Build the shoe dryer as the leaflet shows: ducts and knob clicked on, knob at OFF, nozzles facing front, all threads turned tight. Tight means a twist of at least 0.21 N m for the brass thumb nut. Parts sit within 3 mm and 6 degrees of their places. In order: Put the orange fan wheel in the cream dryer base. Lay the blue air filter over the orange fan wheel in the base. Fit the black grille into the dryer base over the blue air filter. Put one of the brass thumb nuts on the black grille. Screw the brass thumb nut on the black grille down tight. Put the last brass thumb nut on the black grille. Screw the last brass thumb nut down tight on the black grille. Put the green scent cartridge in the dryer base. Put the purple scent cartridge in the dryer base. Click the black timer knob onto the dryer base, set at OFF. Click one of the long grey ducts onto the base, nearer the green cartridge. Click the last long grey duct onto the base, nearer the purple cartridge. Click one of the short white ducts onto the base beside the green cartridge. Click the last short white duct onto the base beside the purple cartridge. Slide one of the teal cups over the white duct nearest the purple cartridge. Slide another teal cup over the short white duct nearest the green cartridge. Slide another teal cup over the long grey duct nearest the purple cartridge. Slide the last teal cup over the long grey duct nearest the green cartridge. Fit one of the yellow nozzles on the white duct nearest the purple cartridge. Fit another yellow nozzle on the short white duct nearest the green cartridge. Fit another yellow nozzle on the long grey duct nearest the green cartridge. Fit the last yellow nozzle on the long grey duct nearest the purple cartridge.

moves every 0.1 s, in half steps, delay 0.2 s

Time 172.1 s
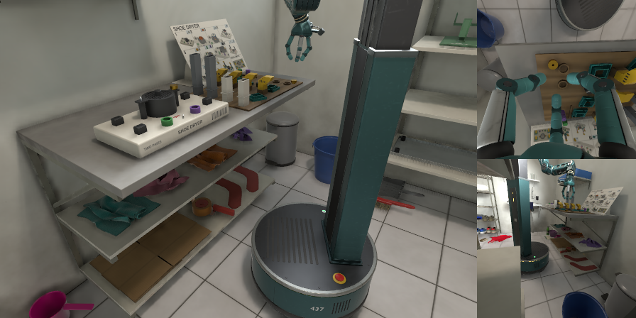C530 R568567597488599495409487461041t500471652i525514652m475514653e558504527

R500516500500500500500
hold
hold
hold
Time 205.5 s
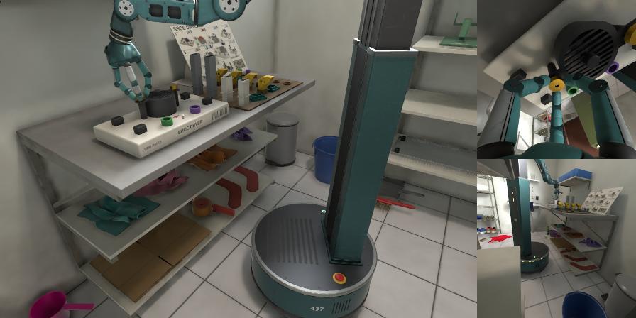C530 R424567468521598497597479485025t500479653i519511653m483510653e495506475

R501502502500574500500t500514494i486492492m517490492
R503500503500608500500t500511495i489494494m514492493
R503500503500618500500t500511495i488493493
R505500503500620500500t500512495i486492493m515491492
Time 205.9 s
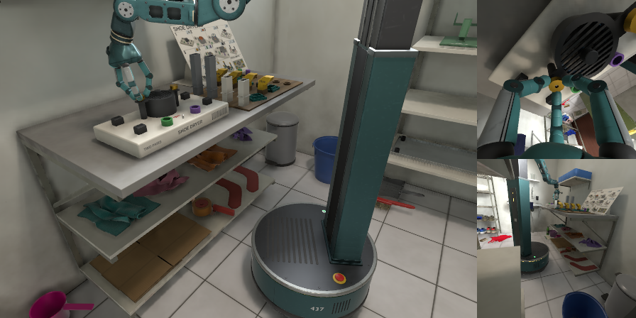C530 R424567468519598492590479462022t500480652i517510652m484509652e494505475

R504500501502620499500t500514494i484491491m517490490
R504500501501618498500i483490491m518489490
R504500499499618498500
R504500499499620498500
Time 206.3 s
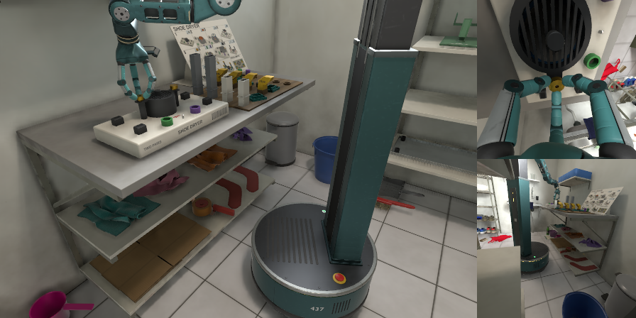C530 R424567469505598480528479406021t500481652i517510651m484509652e491501473

R505500496500620500500
R503500497500620500500
R503500495499618498500
R501500496499618498500
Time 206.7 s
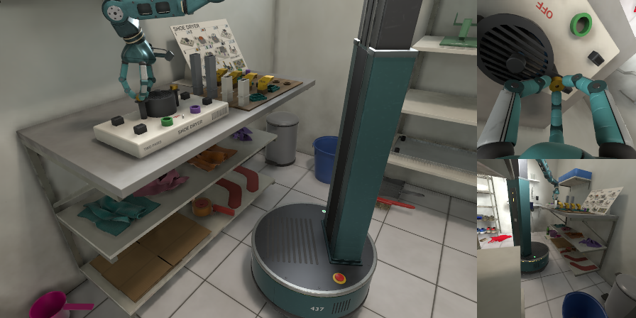C530 R424567469488598483445479419021t500481652i517510652m484509652e486494473

R501500496500620500500
R499500496500620500500
R499500496498620501500
R497500497498620501500
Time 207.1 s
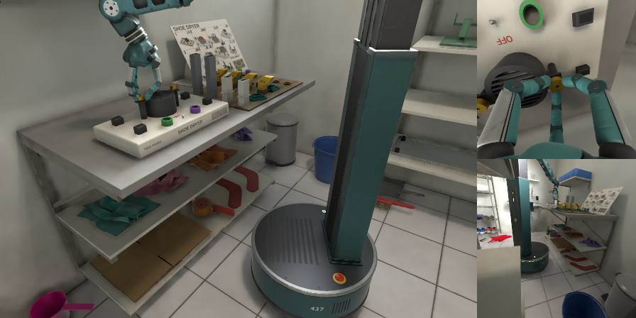C530 R425567469480598496404479481021t500481652i517510652m484509652e482489475

R495500497498620501500
R495500497498620501500
R496500499501620502500
R494500500501618502500
